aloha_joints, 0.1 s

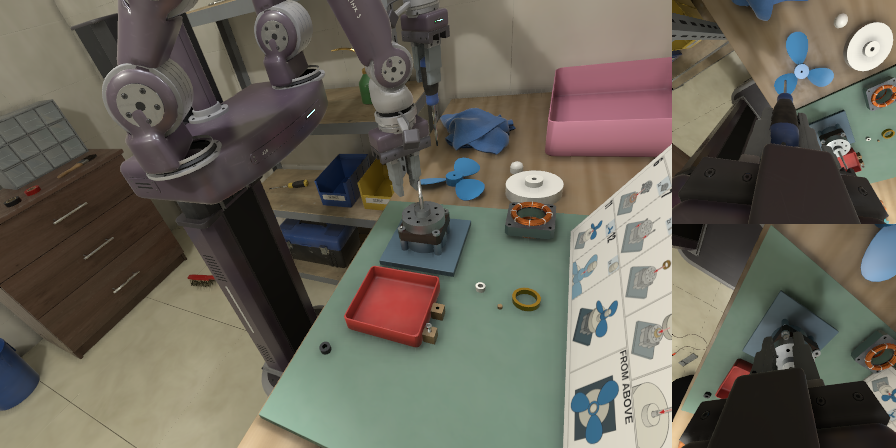R joints -35 32 25 103 0 19 -99, 358 19 126, 1 0 -100, 72 70 1, 24. L joints 11 -3 35 111 0 37 40, 352 243 256, 0 -1 -100, 77 -63 0, 29. Torso joints 800. Base. Camera 584 -545 497, -49 66 -57, 87 43 -24
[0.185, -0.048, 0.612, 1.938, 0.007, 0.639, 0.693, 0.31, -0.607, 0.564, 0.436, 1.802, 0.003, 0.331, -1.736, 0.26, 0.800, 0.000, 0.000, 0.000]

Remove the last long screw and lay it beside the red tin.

[0.185, -0.048, 0.612, 1.938, 0.007, 0.640, 0.693, 0.00, -0.606, 0.581, 0.442, 1.792, 0.003, 0.318, -1.737, 0.26, 0.800, 0.000, 0.000, 0.000]
